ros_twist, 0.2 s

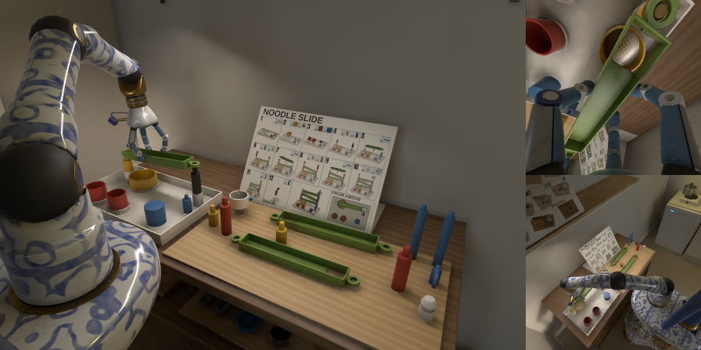R 544 326 135, 2 -14 -99, 100 -2 2, 54, tips 0 -39 147, 27 18 145, -28 18 146. Base. Camera -151 -484 554, 78 45 -44, 50 -87 0

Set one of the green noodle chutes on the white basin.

twist: {linear: {x: 0.000, y: 0.000, z: -0.023}, angular: {x: 0.00, y: 0.00, z: 0.00}}
gripper: {position: 0.039}
thumb: {thumb_x: 0.000, thumb_y: 0.000, thumb_z: 0.000}
index: {index_x: 0.005, index_y: -0.005, index_z: 0.002}
middle: {middle_x: 0.000, middle_y: 0.000, middle_z: 0.000}
cmd_vel: {linear: {x: 0.000, y: 0.000}, angular: {z: 0.00}}
